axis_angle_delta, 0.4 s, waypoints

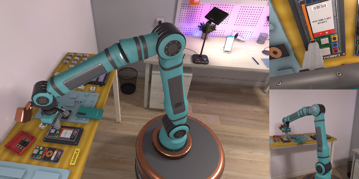R 606 345 36, 1 0 -100, -19 98 0, 0. Camera 63 769 809, 24 -70 -67, -95 -32 0

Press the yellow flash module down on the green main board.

position: 0.1 0.0 -0.1; rotation: -0.66 0.75 0.00 0.8; gripper: 0.0
